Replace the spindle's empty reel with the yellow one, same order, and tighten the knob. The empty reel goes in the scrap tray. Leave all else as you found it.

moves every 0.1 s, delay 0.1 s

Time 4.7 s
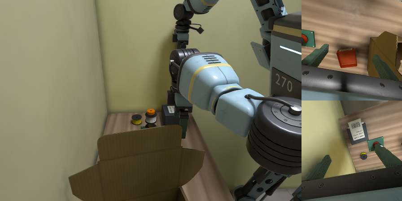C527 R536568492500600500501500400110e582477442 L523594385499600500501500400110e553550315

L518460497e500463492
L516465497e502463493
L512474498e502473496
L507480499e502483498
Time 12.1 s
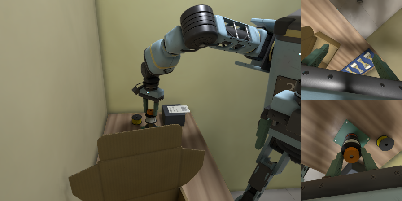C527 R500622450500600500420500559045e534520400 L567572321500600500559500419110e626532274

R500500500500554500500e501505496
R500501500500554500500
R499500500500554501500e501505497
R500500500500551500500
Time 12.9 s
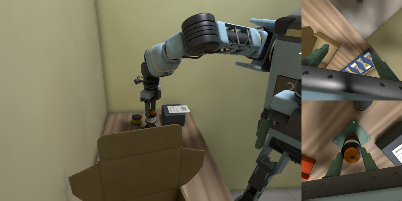C527 R500622450500600500546500589045e535524397 L567572321500600500559500419110e626532274

R500500500500500500460
R500500500500500500460
R500500500500500500490
R500500500500500500490
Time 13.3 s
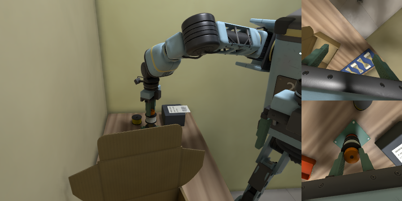C527 R500622451500600500546500589035e535525397 L567571321500600500559500419110e626531274

R500500500500499500490
hold
R500500500500500500500
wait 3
R500500500500478500500e499495503
R500499500500455500500
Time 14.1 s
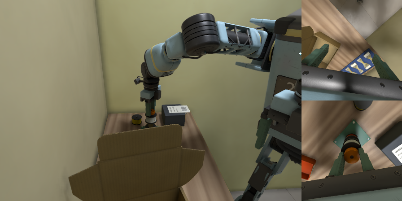C527 R500622451500600500546500589035e535525397 L567571321500600500559500419110e626531274

R500499500500446500500
R500500500500446500500e499494504
R500500500500446499500
R500500501500445499500e498494506
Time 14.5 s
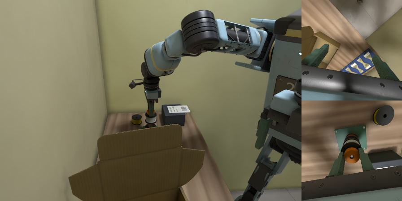C527 R500622450500600500475500597035e535522398 L567571321500600500559500419110e626532274

R500500501500446499500
R500500501501446499500e499492506
R500500501501446499500
R500500501501446499500
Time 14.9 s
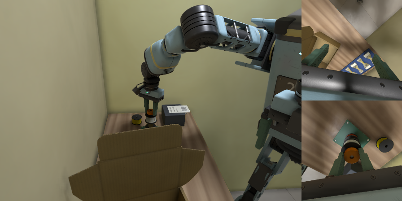C527 R500622450500600500412500548035e534519401 L567571321500600500559500419110e626531274

R500500501501445499500e498492507
R500500501501445499500
R499500501501446499500
R499500501501446499500e499492509
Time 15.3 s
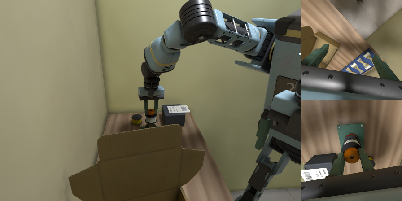C527 R500622450500600500405500469035e533515404 L567572321500600500559500419110e626532274

R499500501501445499500
R499500501501445499500
R499500501501446499500e498490512
R499500501501446500500
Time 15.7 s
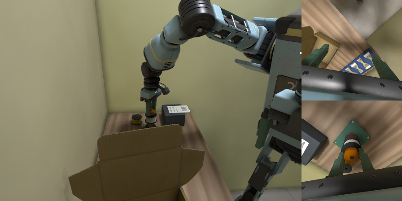C527 R500622450500600499449499414035e533511409 L567571321500600500559500419110e626531274

R499500501501446500500
R499500500501446500500e499489517
R499499500501445500500
R499499500501445500500
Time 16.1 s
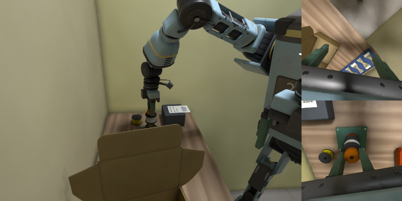C527 R500622451500600499537499407035e532506416 L567571321500600500559500419110e626532274

R499499499501446500500e500489520
R500498499500446500500
R500498499500446500500
R500498499500450500500
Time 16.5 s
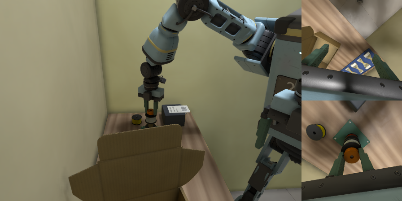C527 R500622451500600500589500454035e532501426 L567571321500600500559500419110e626531274

R500498498500469500500
R500498498500488500500
hold
hold
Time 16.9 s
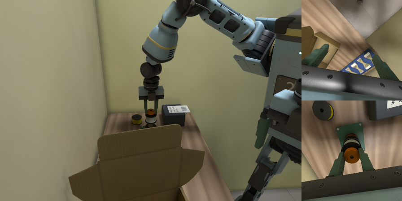C527 R500622451500600500599500512035e532499431 L567571321500600500559500419110e626531274

R500500499500500500500
hold
hold
hold
R500500500500500500500
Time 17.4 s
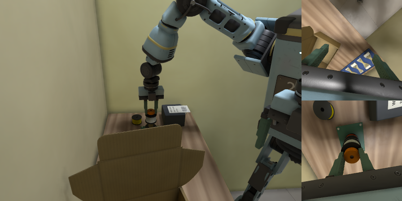C527 R500622451500600500599500513035e532500431 L567571321500600500559500419110e626531274

hold
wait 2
R500500500500501500510
R500499499500504500500
R501498499500510500500e501502488
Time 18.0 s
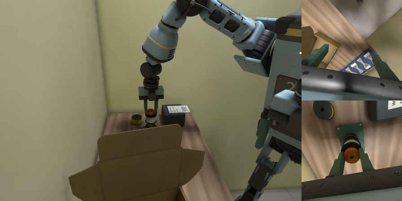C527 R500622451500600500599500513037e532500431 L567571321500600500559500419110e626531274

R501498500500527500500e501509472
R500499500500544500500
R499500499500552501500
R500501500500554500500
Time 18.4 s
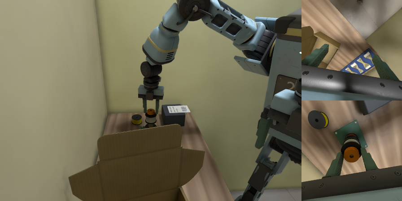C527 R500621451500600500599500484045e532502422 L567571321500600500559500419110e626531274

R500500501500553500500
R499500500500553500500e501512483
R500500500500554500500
R500500500500553500500e501511487
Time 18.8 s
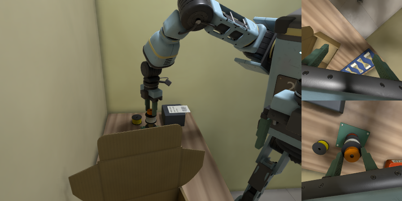C527 R500621451500600500548500412045e533508412 L567571321500600500559500419110e626531274

R500500500500554500500
R500500500500554501500
R500501500500554500500e502509489
R500501500500553500500
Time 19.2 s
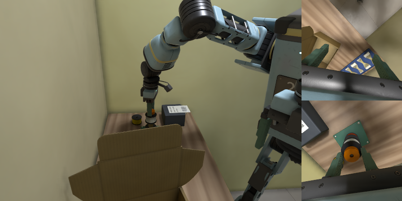C527 R500621451500600500470500405045e533513406 L567571321500600500559500419110e626531274

R499500501500553500500e501508493
R500500501500554500500
R500500500500554500500e501507494
R500501500500554500500
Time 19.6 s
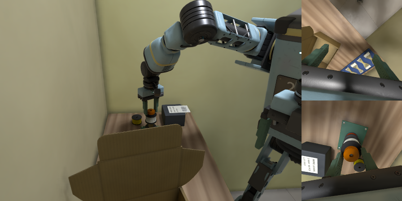C527 R500621451500600500410500456045e534517402 L567571321500600500559500419110e626531274

R500500499500554501500
R500500500500553501500e502506494
R500500500500554500500
R500501500500554500500e501505497
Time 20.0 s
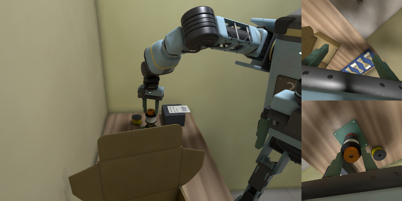C527 R500622451500600500406500534045e535521399 L567571321500600500559500419110e626531274

R500501500500553500500
R500500500500553500500e501504497
R500500500500554500500
R499500500500554501500e501504497
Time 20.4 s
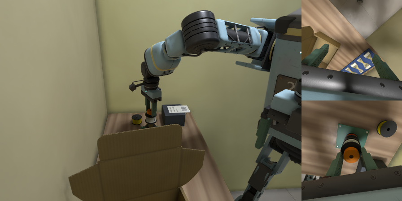C527 R500622451500600500460500592045e535523398 L567571321500600500559500419110e626531274

R500500500500554501500
R500500501500550500460
R500500501500529500460
R500500500500504500460e499498501
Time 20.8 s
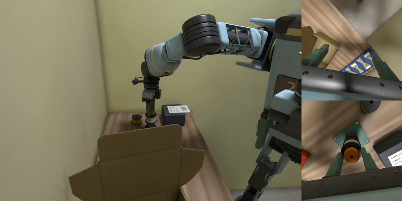C527 R500622451500600500537500593043e535526396 L567571321500600500559500419110e626531274

R500500500500476500490e499495503
R500500500500456500490
R500500500501447500490e499496503
R501500501501446500500
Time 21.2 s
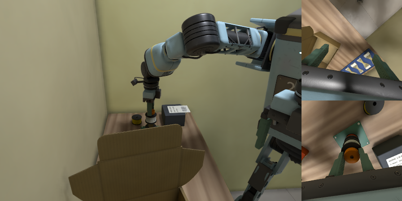C527 R500622451500600500521500598035e535524397 L567571321500600500559500419110e626531274

R501500501501447500500e499495503
R501500501501447500500
R500500502501446500500e499495504
R500500502501445500500
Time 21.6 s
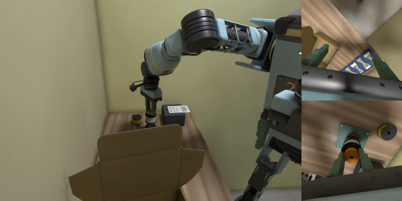C527 R500622450500600499436500577035e535522398 L567571321500600500559500419110e626531274

R500500502501446500500e499494505
R500500502501447500500
R500500502501446500500e499494505
R499500503501446500500
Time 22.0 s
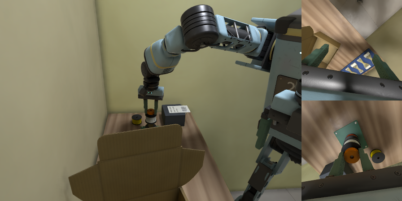C527 R500622450500600499400500506035e534520400 L567571321500600500559500419110e626531274

R499500503501446500500e498493507
R499501502501447500500
R499501502501447500500e499491508
R498501502501446500500
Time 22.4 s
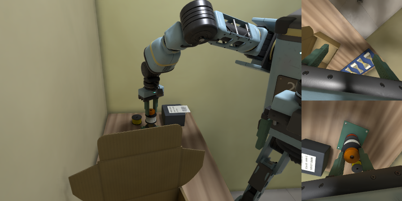C527 R500622450500600499427500432035e534517403 L567572321500600500559500419110e626531274

R498501502501446500500
R498501502501446500500e498490511
R498500501501446500500
R498500501500446500500
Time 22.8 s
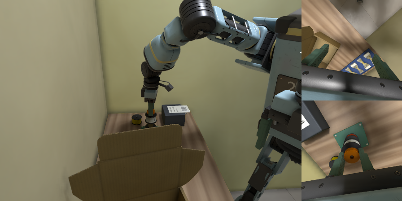C527 R500622450500600500488500401035e533512408 L567571321500600500559500419110e626531274

R498500501500447500500e499488514
R498499500500447500500
R499499500500446500500
R499499499500446500500e499486521
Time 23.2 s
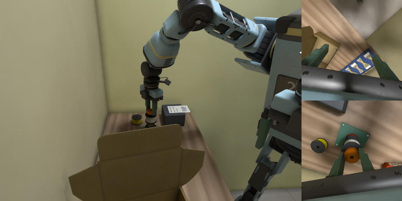C527 R500621451500600500571500429035e532507414 L567571321500600500559500419110e626531274

R499498499500446500500
R499498499500449500500
R500498499500468500500
hold
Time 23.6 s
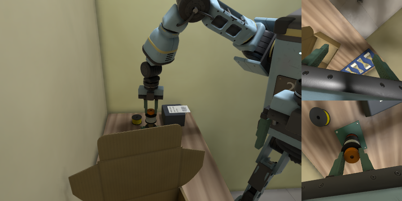C527 R500621451500600500600500501035e532502423 L567571321500600500559500419110e626531274

hold
hold
R500500500500500500500
hold
hold
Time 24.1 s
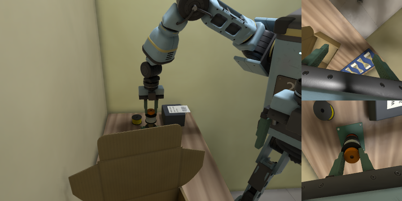C527 R500621451500600500599500512035e532502424 L567571321500600500559500419110e626531274

hold
R500499499500503500510
R500498499500508500500
R500498499500526500500
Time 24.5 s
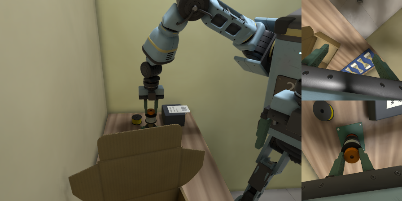C527 R500621451500600500599500510035e532502424 L567571321500600500559500419110e626531274

R501500500500544500500
R500501500500552500500e500513480
R500500500500554500500
R500500500500554500500e501513482
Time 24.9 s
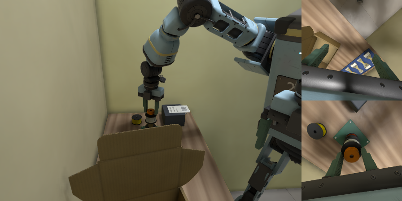C527 R500621451500600500585500447045e532505416 L567572321500600500559500419110e626531274

R500500500500553501500
R499500500500553501500e502511485
R500501500500554500500
R499500500500554500500e501510490
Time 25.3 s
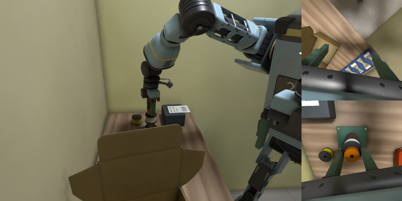C527 R500621451500600500520500402045e533511409 L567571321500600500559500419110e626531274

R500501500500554500500
R500500500500553500500
R500500500500553500500e501509492
R500500500500554501500
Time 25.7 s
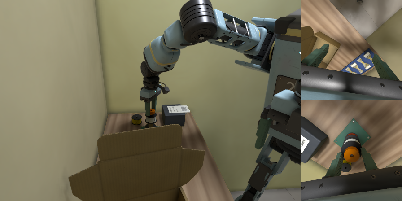C527 R500621451500600500443500418045e534516404 L567571321500600500559500419110e626531274

R500500501500554501500e501507494
R500500501500554500500
R500501500500553500500e501507495
R500501500500554500500
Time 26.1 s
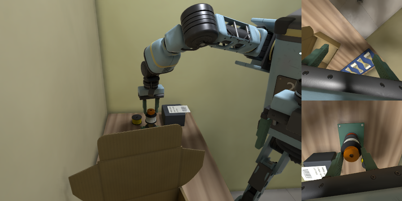C527 R500621451500600500401500485045e534519401 L567571321500600500559500419110e626531274

R500500500500554501500
R500500500500554501500e501505496
R500500500500554501500
R500500500500554500500
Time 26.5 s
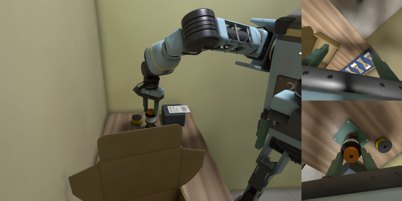C527 R500621451500600500415500553045e535522398 L567572321500600500559500419110e626531274

R500501500500553500500e501504498
R499500500500553500500
R500500500500554501500
R501501500500554501500e500504497
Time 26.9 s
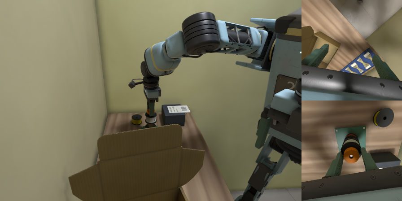C527 R500621451500600500489500599045e535524397 L567571321500600500559500419110e626531274

R500500500500550500460
R500500500500529500460
R499500500500504500463
R500500500500477500500
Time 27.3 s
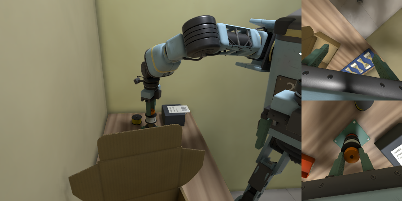C527 R500622451500600500543500590035e535526396 L567571321500600500559500419110e626532274

R500500500500456500500e499495503
R500500501500447500500
R500500501500446500500e499494504
R500500501500446500500
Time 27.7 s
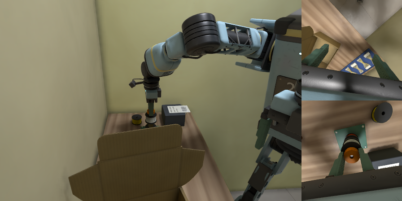C527 R500622450500600500491500600035e535524397 L567571321500600500559500419110e626532274

R500500501500446500500e499495504
R500500501500446500500
R500500501501446500500e499494505
R500500501501446499500
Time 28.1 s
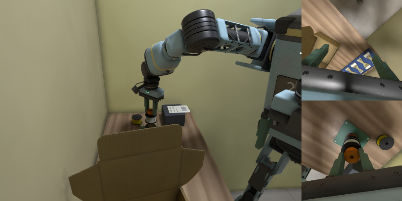C527 R500622450500600500416500554035e535522398 L567571321500600500559500419110e626531274

R500500501501446499500e499494504
R499500502501446500500
R499500502501446500500e499492505
R499500502501446500500
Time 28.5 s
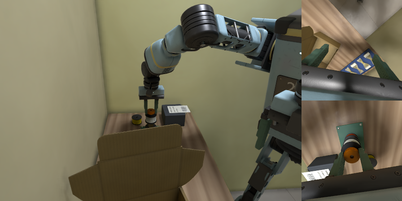C527 R500622450500600499401500486035e534519400 L567572321500600500559500419110e626531274

R499500501501446500500e499493506
R499500501501446500500
R499500501501447500500e499492507
R499500501501446500500
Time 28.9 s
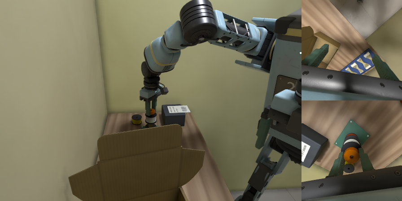C527 R500622450500600499450499413035e534516403 L567571321500600500559500419110e626531274

R499500501501446500500e499491508
R499500501501446500500
R499499501501446500500e499489511
R499499501501446500500
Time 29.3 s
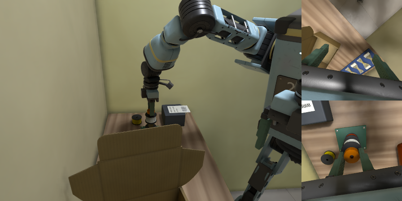C527 R500621451500600499529499404035e533512407 L567572321500600500559500419110e626531274

R499499500501446500500e500486514
R499498500501446500500
R499498500500446500500
R500498500500446500500
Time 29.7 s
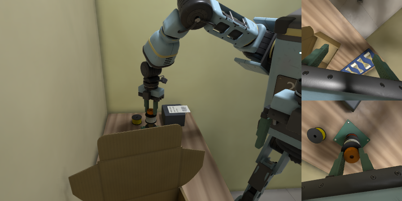C527 R500621451501600500589499455035e532507414 L567571321500600500559500419110e626531274

R500498500500450500500e500486521
R500498500500469500500
R500498500500489500500
hold
